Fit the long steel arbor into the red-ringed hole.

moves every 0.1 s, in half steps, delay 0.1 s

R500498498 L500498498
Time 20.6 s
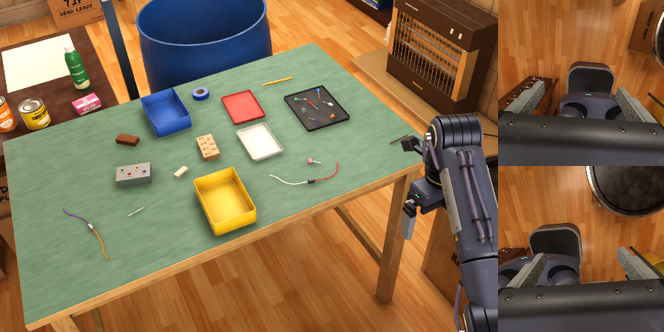C543 R671708439500600500589500545110e716667377 L574694411500600500590500545110e576667339

B503500500
B509500500
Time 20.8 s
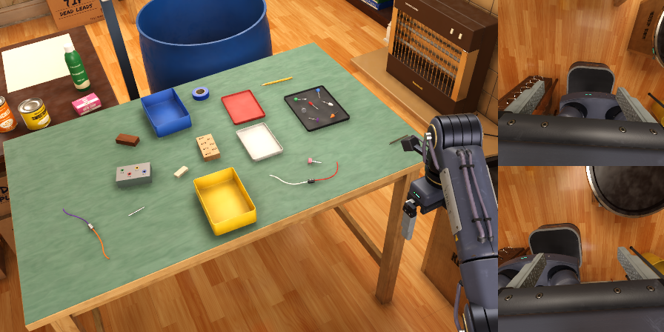C543 R671708439500600500589500545110e716667377 L574694411500600500590500545110e576667339

B518500500
B528500500
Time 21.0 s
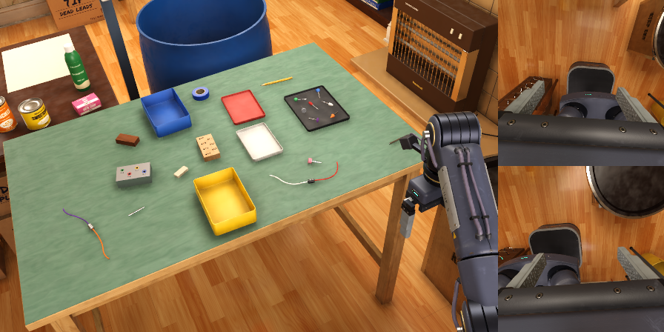C543 R670708441500600500589500545110e715667379 L573694412500600500590500545110e576667340

B537500500
B545500500
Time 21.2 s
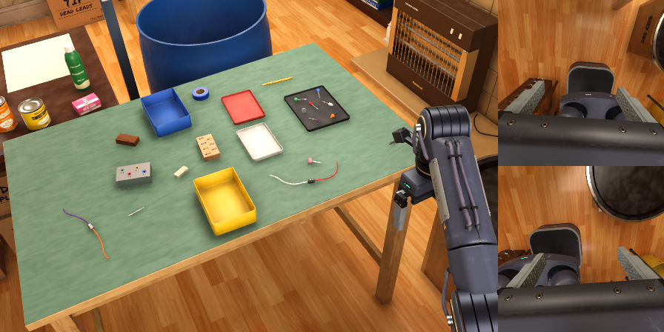C543 R667708447500600500589500545110e712667384 L570694418500600500589500545110e573667345

B551500500
B558500500
